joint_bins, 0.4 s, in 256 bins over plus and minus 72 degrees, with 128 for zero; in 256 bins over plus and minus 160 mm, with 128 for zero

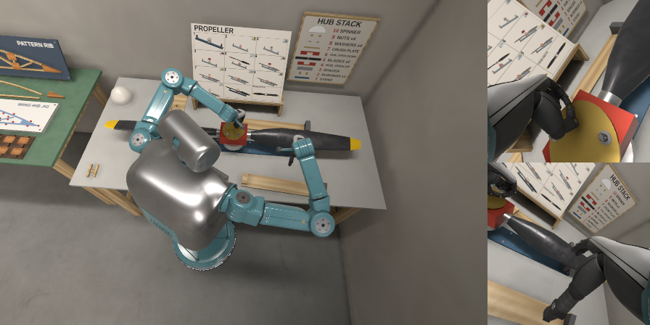R joints 76 69 -38 126 79 -90 35, 450 -289 293, 0 0 -100, 97 26 0, 96, tips 15 -22 118, 21 115 118, 4 117 120. L joints 117 19 -112 109 64 -76 103, 517 52 172, 0 1 -100, -99 -12 0, 1, tips 17 -35 106, 19 -57 107, 6 -43 66. Torso joints 275. Base. Camera -155 -367 1199, 42 23 -88, 55 -83 4

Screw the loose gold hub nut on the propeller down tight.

128 128 128 128 128 128 128 255 128 128 128 128 128 128 128 128 128 130 145 122 125 145 180 41 0 128 128 128 128 128 128 128 127 125 127 128 128 128
